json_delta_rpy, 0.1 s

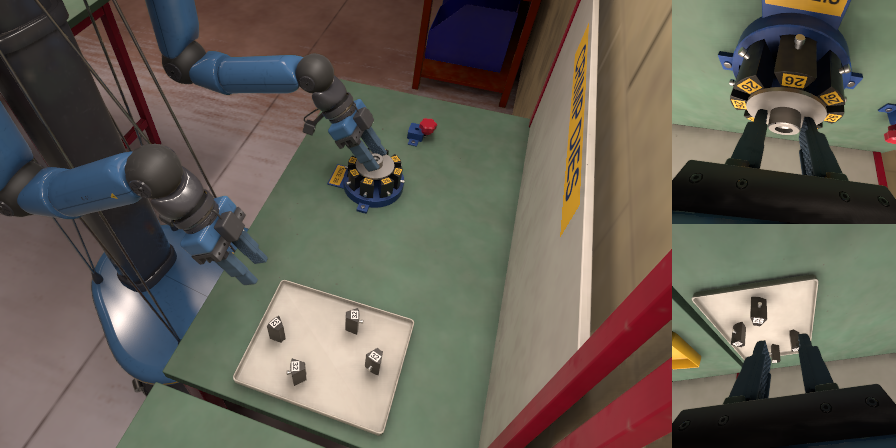R 458 -138 144, 52 10 -85, -20 98 0, 34. L 505 254 85, 61 6 -79, -9 100 0, 38. Camera 788 -462 800, -30 56 -78, 88 47 0

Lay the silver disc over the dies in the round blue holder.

{"left": {"position": {"x": 0.1, "y": -0.1, "z": -0.5}, "grip": 0.57}}
